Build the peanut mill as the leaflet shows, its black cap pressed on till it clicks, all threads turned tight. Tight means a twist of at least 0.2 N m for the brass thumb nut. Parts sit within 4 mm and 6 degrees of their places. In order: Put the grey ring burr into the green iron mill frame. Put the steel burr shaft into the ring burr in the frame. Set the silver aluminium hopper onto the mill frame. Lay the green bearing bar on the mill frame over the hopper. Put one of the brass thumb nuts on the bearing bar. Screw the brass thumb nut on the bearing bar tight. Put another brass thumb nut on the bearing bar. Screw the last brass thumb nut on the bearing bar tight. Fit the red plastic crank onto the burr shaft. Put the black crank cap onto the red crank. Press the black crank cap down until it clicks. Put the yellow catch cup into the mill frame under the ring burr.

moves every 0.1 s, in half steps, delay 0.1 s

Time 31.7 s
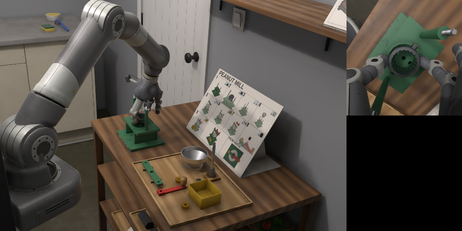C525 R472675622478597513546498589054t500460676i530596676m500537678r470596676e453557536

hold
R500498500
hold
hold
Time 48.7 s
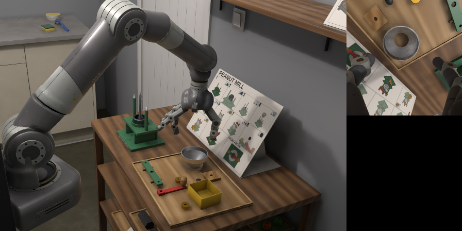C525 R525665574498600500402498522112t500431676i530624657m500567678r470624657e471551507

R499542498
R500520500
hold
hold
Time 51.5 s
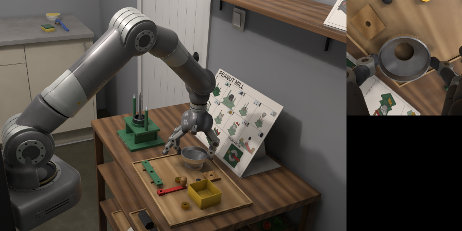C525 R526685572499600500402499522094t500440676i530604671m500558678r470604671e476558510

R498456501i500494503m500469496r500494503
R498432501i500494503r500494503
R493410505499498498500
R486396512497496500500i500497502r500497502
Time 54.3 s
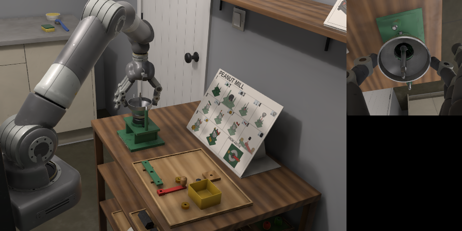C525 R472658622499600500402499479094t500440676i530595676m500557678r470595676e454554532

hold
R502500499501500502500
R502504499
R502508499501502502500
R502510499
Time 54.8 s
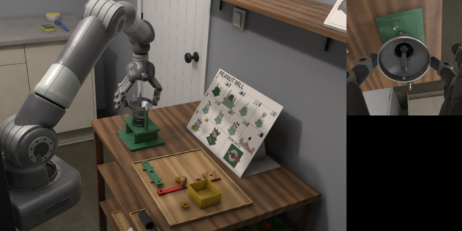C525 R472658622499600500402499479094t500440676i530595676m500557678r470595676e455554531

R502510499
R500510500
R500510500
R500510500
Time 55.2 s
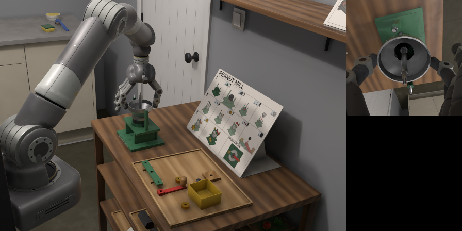C525 R472661622498600501402498479094t500440676i530595676m500557678r470595676e455555532

R500508500
hold
hold
hold
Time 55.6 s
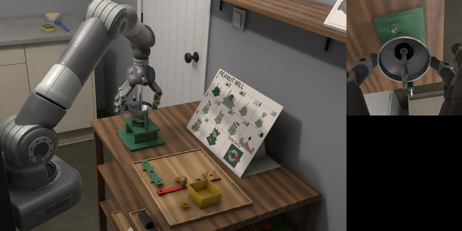C525 R472663622498600501402498479094t500440676i530595676m500557678r470595676e456556532

Rt500515499m500477498
Rt500501500m500500501
Rt500498500m500501500
Rt500497500m500502500
Rm500501500
hold
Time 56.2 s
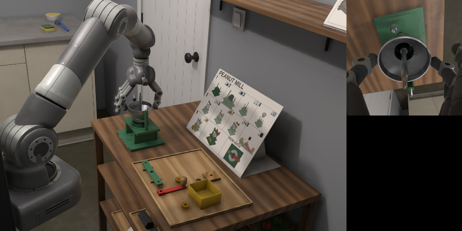C525 R472663622498600501402498479099t500438676i530595676m500561678r470595676e456556532

Rt500499501
hold
Rt500498500i500510495m500505500r500510495
Rt500496500i500519490m500506500r500519490
Rt500497499i500520489r500520489
R502492499t500497499i500515490r500515490
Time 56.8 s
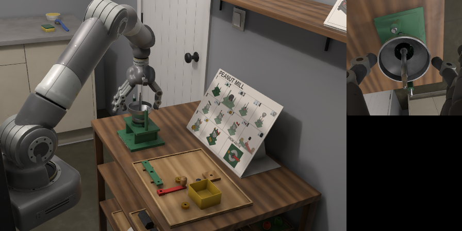C525 R472663622498600501402498479107t500435676i530608670m500565679r470608670e456556532

R500478497i500507494r500507494
R501462492t500498500i500505496r500505496
R504452478498498501500i500505496r500505496
R509464457498494501500t500504500i500509492m500493500r500509492
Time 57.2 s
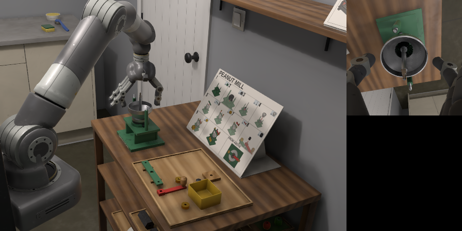C525 R473657621498600501402498479112t500432676i530616664m500567679r470616664e455554530

R516494435500494500500t500512500m500489500
R522522416500494500500
R525540400498490501500t500509500m500489500
R526548391498490504500t500505500m500489500
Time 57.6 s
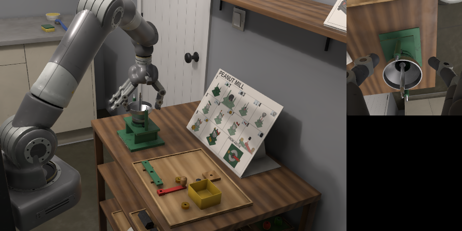C525 R476657605498600500403498474093t500441676i530620661m500557679r470620661e454546520

R525550390500490503500t500504500m500489500
R525550390498490501500t500506500m500488500
R525550390498490501500t500508500m500488500
R526550391498490501500t500511500m500488500
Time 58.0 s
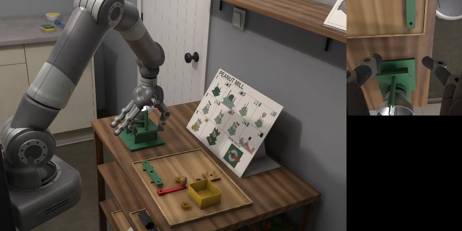C525 R482668580497600500406497466074t500446676i530620661m500543679r470620661e456541508

R526548391498490501500t500511500m500487500
R521550405498492501500t500512500m500489500
R517554427498494501500t500512500m500494500
R511552453t500512500m500496500
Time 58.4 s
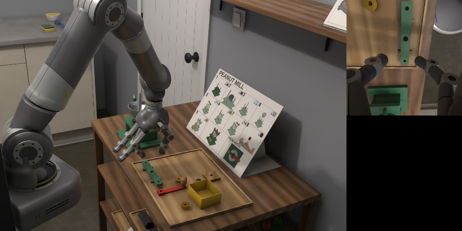C525 R487678560496600499408496460051t500457676i530620661m500530679r470620661e458539498

R505542479t500504499m500498499
R499528496t500506498i500503497m500488496r500503497
Rt500504500i500505496m500499500r500505496
hold
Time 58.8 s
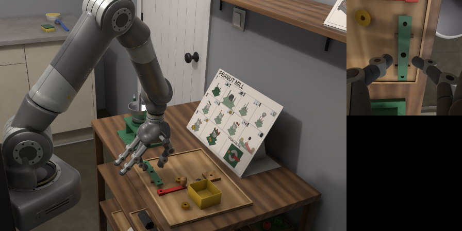C525 R488688554496600499409495459032t500467675i530620661m500522677r470620661e463542499

Rt500503501
Rt500504499i500502498m500495498r500502498
R501504502500498500500t500502500i500503497m500501500r500503497
R503514500
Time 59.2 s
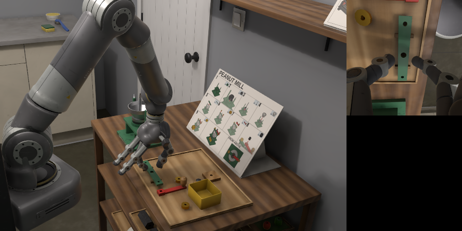C525 R488688554496600498409496459031t500470676i530622659m500525678r470622659e463542499

R502522499i500504496
R500524500r500504496
R500522500i500504496
R500518500499500498500i500503497
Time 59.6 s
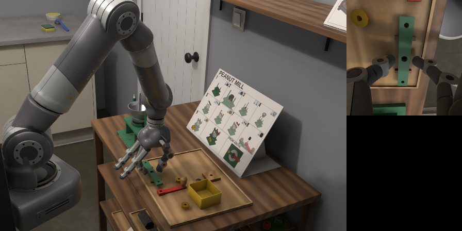C525 R488693554496600498409495458032t500471676i530622660m500526678r470622659e465545501

R500510500r500504496
R500504500r500503497
hold
Rt500508500m500495500
Rt500510500
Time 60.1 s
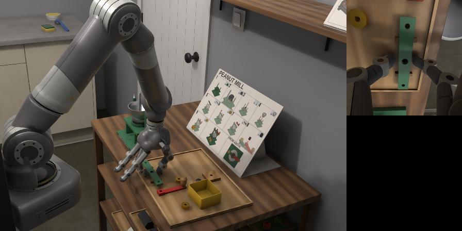C525 R488694554496600498409496458031t500471676i530621660m500526678r470621660e466546502

Rt500505500m500495500
Rt500505500m500499500
Rt500504498i500503497m500492497r500503497
Rt500514495i500500499m500477491r500499500
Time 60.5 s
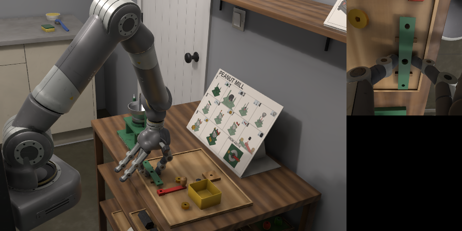C525 R488694554496600498409496459021t500478676i530621660m500523678r470621660e466546502

Rt500522490i500496503m500465483r500496503
Rt500524489i500494505m500463481r500494505
Rt500525489i500494504r500495504
Rt500524489i500496503m500464482r500496503
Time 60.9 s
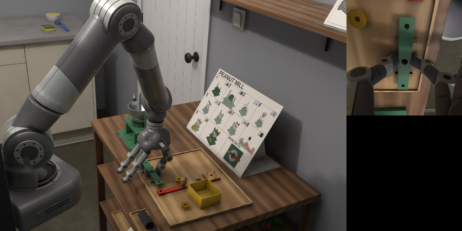C525 R488695554496600498409496459017t500479675i530613667m500520677r470613667e466546502

Ri500497502
Rt500523490i500495503r500497502
Ri500497502
R500492500i500497502m500465483r500498501
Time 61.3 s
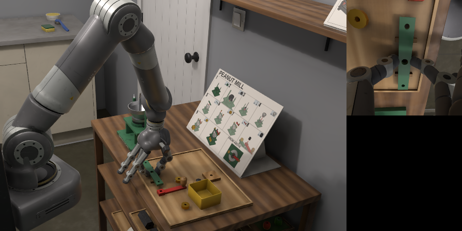C525 R488695554496600498409496459017t500479675i530608670m500520677r470609670e467546502

R500476500i500496502
R500452503i500498501r500498501
R497430507i500498501r500496502
R494412523i500497502r500496502
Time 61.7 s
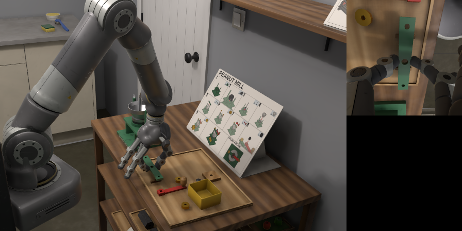C525 R488687554496600498409496459017t500480675i530604672m500520677r470607671e464543500

R489402547r500496502
R483404570498498501500r500495502
R479414588t500522490i500500499r500495502
R478420594500498500500i500501499r500495502
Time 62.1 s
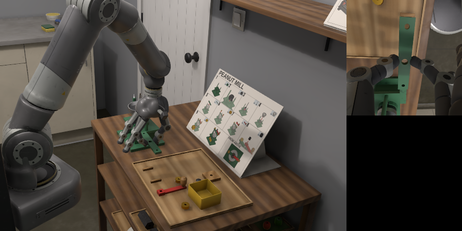C525 R486669564496600498409496458017t500480675i530602674m500520677r470602673e454537497

R478422594501498502500i500500499r500495502
R480422593501498502500i500496502
R481424594500498500500
R479422595i500495502
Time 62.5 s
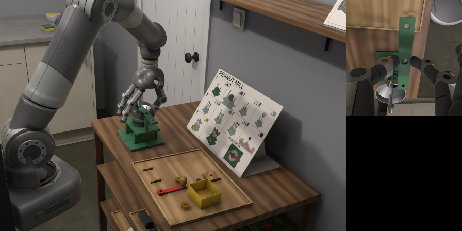C525 R481651585496600498410495457017t500479675i530601674m500520677r470595676e452538504

R476422595500498500500
R478426591
R479436588502498499500i500499501
R482460579
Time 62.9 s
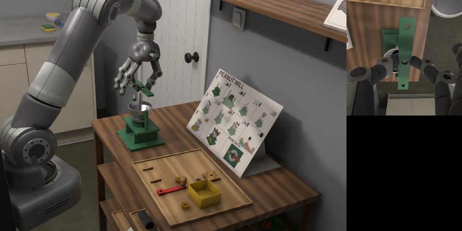C525 R476632608496600497411495455017t500479675i530596676m500520677r470595676e453543515

R486494566
R490530549
R494558529501498502500
R498564514
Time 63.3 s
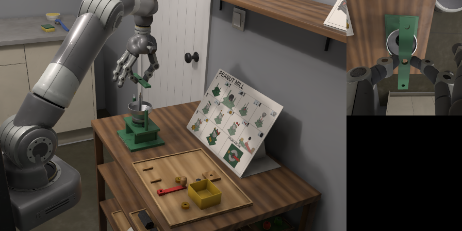C525 R473632620496600497411495455017t500479675i530595677m500520677r470595676e453550527

R500550503
R499528498
R499510498
hold
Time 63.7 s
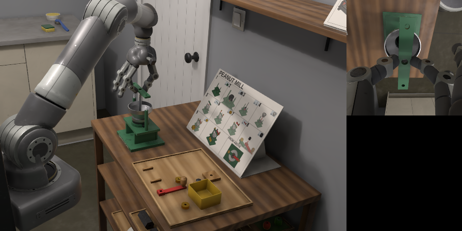C525 R472644622496600497411495454017t500479675i530595677m500520677r470595676e456554529

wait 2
R500500500
R502506499501502502500
R502510499
R500510497
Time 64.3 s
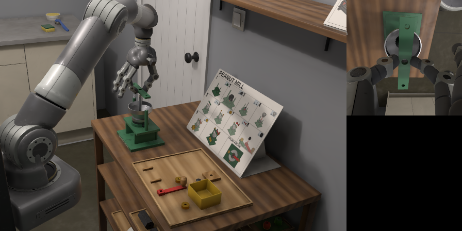C525 R472644622495600498411495455017t500479675i530595677m500520677r470595676e456554529

R500510500
R500510500
R500510500
R500508500
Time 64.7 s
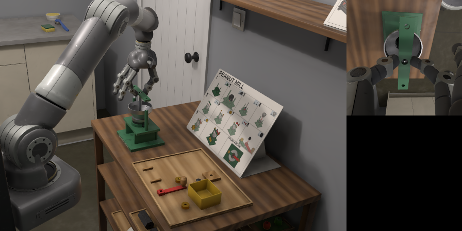C525 R473647622495600498411495455017t500479675i530595677m500520677r470595676e457554529

R500508500
R500508500
R499510498
R499510498
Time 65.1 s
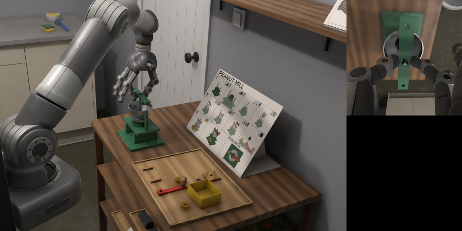C525 R473649622495600498411495455017t500479675i530595677m500520677r470595676e457555530

R500510500
R500510500
R500510500
R500510500
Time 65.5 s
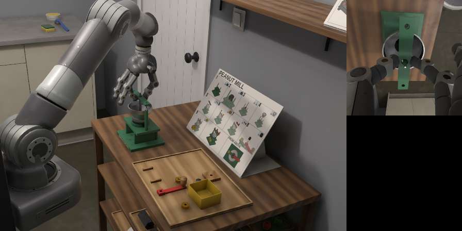C525 R472652622495600498411495455017t500479675i530595677m500520677r470595676e458556530

R500510500
R499508498
R499508498
R502508499
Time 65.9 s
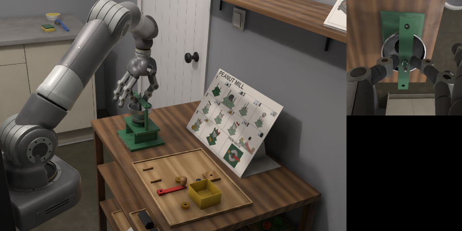C525 R472654622495600498411495455017t500479675i530595677m500520677r470595676e458556531

R502510499
R500510500
R500510500
hold
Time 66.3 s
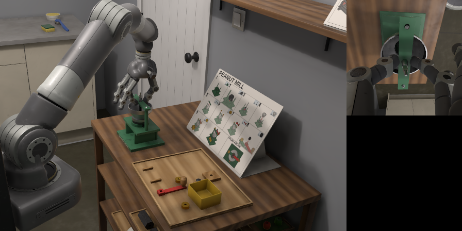C525 R473657622495600498411495455017t500479675i530595677m500520677r470595676e459557531

hold
R499500498t500520491m500468485
Rt500509497m500485495
Rt500499500m500500501
Rt500498500m500501500
Rt500497500m500503500
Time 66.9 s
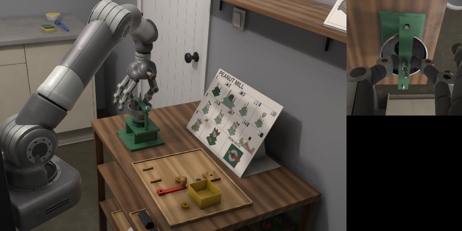C525 R472658622495600498411495455018t500479675i530595677m500521678r470595676e459557531

Rt500497500m500503499
Rt500495500i500511494m500504500r500511494
Ri500517491m500503500r500517491
Ri500517490r500517491
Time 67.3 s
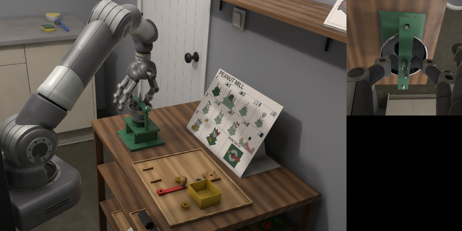C525 R472658622495600498411495455026t500475676i530597676m500524678r470596675e459557531

Ri500514490r500515490
Rr500514490
Rt500499500i500508494r500511491
Ri500508494
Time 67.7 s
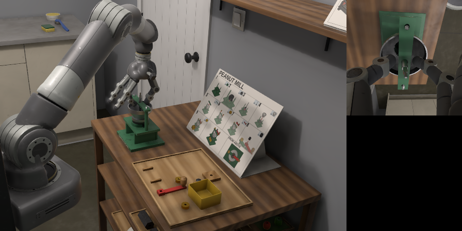C525 R472658622495600498411495455031t500472676i530612668m500526678r470615665e459557531

Ri500508494r500503497
Ri500505496
Ri500505496
R500490500i500505496
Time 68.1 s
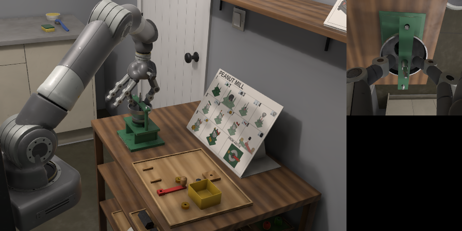C525 R472658622495600498411495455031t500471676i530619662m500526678r470624657e459557531

R502474499i500504496
R505458489500502500500
R509448474500508500500t500499500m500502500
R519460450500516500500
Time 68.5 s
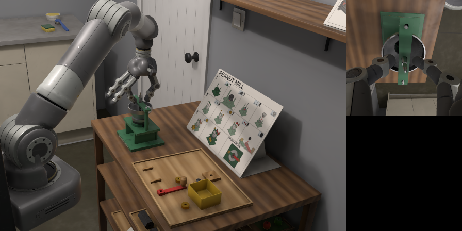C525 R473652621495600498411495455031t500471676i530623658m500526678r470624657e458555530

R531484427500522500500m500501500
R539508406500526500500
R543520394499530498500
R544526388499534498500
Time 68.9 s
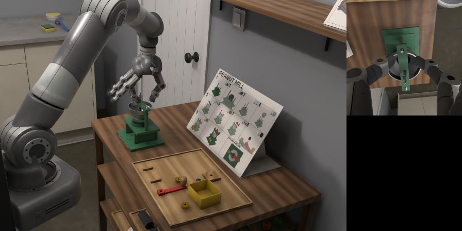C525 R478648609495600500406495467034t500471676i530624657m500528678r470624657e456546517

R545526387500534500500
R545526387500534500500
R545526387497534500500
R544528388497532500500
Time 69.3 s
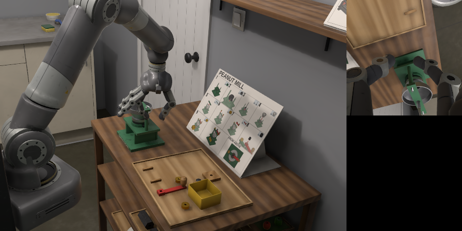C525 R489654581496600501400496496034t500470676i530624657m500528678r470624657e453538503

R545528390500532500500
R545526387500534500500
R545526387497534500500
R545528390497534500500
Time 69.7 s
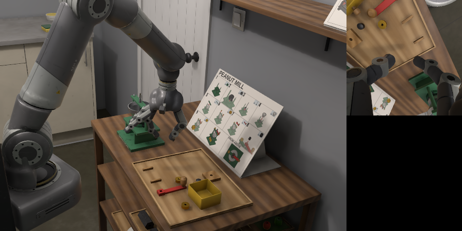C525 R499660556497600502402497522034t500470676i530624657m500528678r470624657e450534493

R545528390499532498500
R545526387499532498500
R545526387497534500500
R539538399497530500500
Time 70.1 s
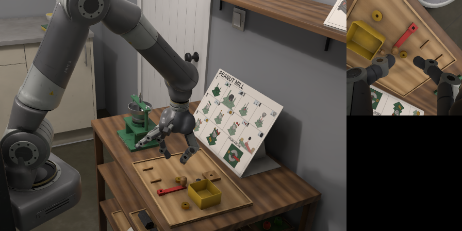C525 R509667532498600502411497546034t500470676i530624657m500528678r470624657e450533486

R535552414499526498500
R526564440499518498500
R513576466497510500500
R504568488
